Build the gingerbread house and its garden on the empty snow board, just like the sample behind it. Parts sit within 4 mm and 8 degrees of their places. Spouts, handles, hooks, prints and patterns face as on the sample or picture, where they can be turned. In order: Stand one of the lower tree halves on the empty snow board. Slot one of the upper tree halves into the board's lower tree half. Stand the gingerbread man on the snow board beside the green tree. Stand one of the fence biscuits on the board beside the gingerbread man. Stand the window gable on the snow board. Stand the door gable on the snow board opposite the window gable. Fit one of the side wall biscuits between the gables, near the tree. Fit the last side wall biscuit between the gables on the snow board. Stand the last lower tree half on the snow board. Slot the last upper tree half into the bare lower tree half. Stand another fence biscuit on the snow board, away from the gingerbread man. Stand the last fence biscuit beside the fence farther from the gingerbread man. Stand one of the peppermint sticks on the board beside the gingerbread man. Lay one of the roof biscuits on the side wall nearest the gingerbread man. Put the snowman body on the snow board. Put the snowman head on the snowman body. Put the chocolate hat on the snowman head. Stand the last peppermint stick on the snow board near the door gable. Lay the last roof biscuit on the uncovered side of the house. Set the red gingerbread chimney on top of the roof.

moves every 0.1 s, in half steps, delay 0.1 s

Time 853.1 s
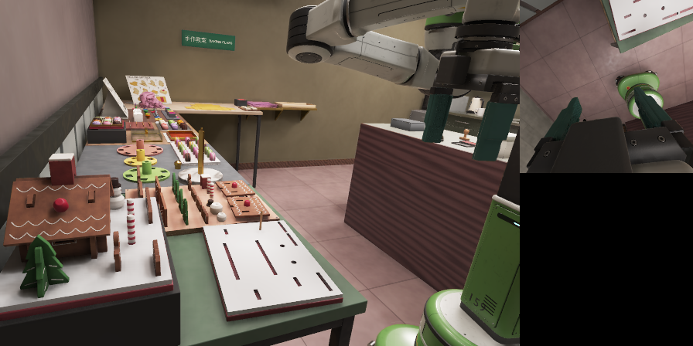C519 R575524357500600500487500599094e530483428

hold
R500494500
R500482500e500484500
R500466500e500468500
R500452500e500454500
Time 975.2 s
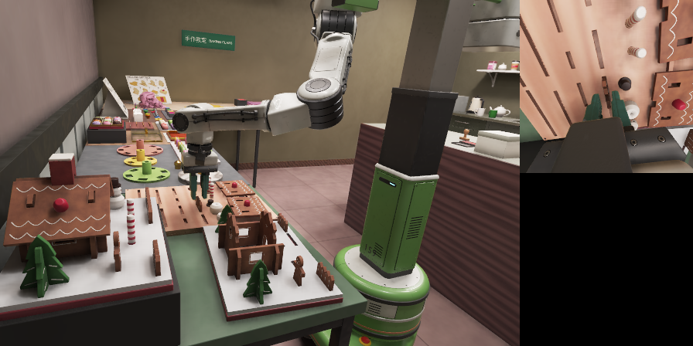C519 R467597465500600500594500535021e540519430

R500522500
R502508500
hold
R500500500500500500487
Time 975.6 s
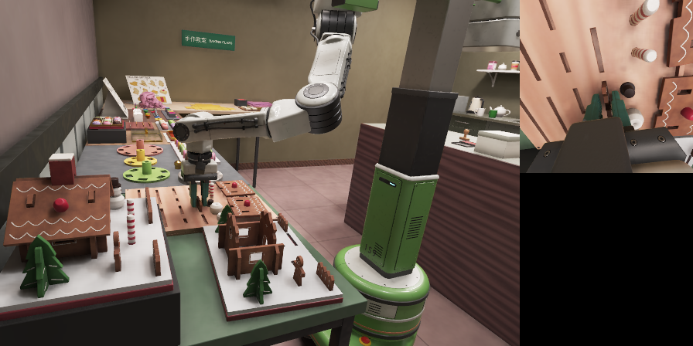C519 R468601465500600500593500536021e540520430

hold
hold
hold
hold
hold
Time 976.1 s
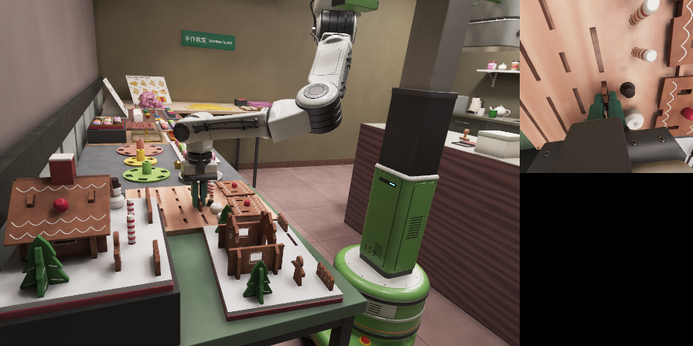C519 R467601465500600500593500536008e540521430

hold
hold
R500474500
R504446499
R520422487e518458471
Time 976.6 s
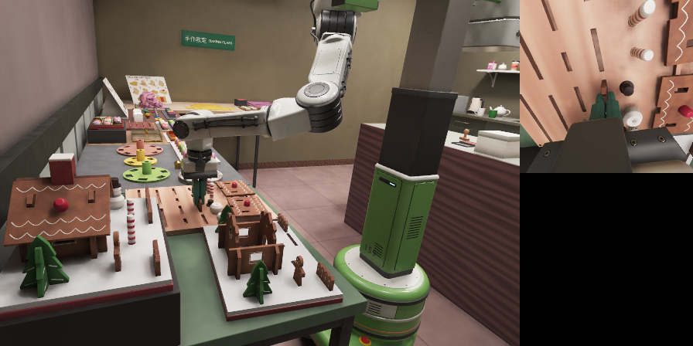C519 R467598464500600500593500535007e540520430

R539414474500502500500
R564432458500504500500
R584460447
R595480441500502500500
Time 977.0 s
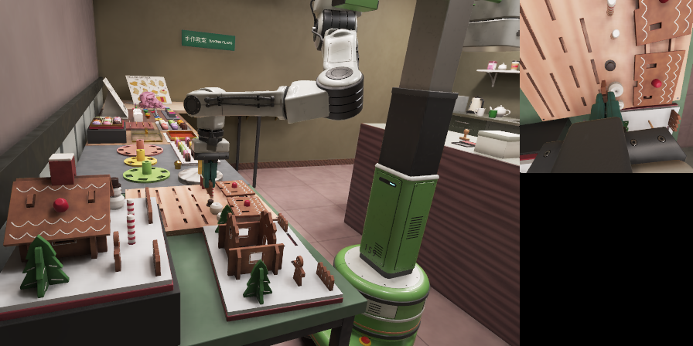C519 R477583458499600500594501534007e549511423

R597488438500504500500
R597492438500504498500
R597494438500504498500
R597494438500504500500
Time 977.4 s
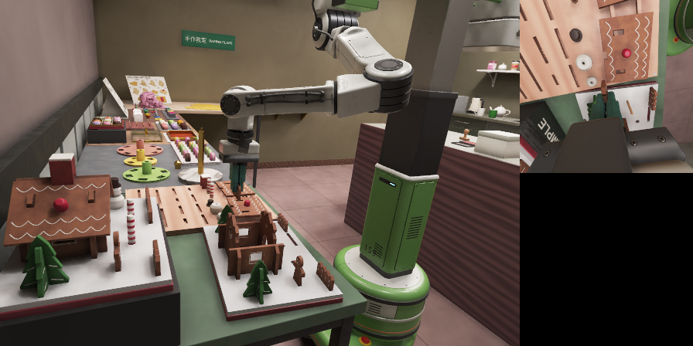C519 R498580445500600500595501532007e572505421

R598494438502504500500
R598496438
R595498439500504498500e590460524
R584514446e574472526
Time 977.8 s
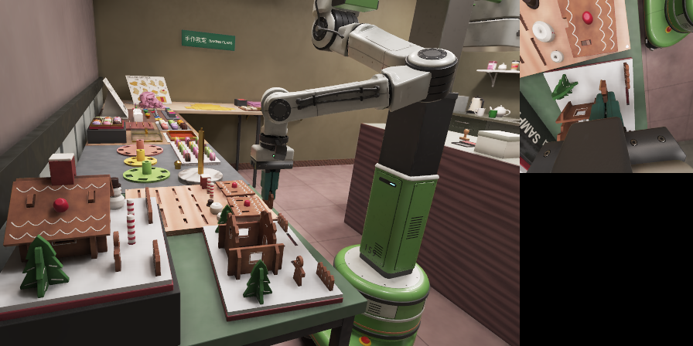C519 R521580431500600500596500529007e600496426

R570532455500502500500e555490526
R548552470500502500500
R529560483
R511560493
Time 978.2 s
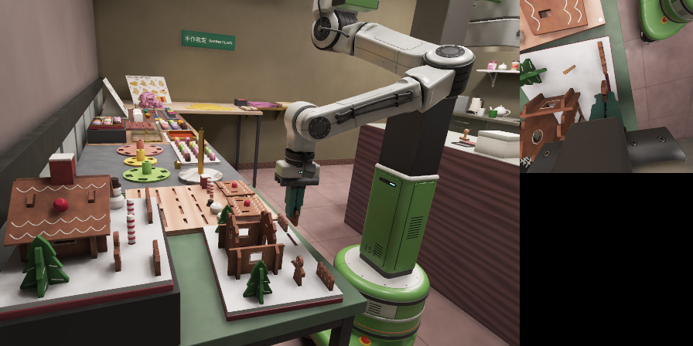C519 R531589424500600500596500527007e607497430

R505552497
R500532500
hold
hold
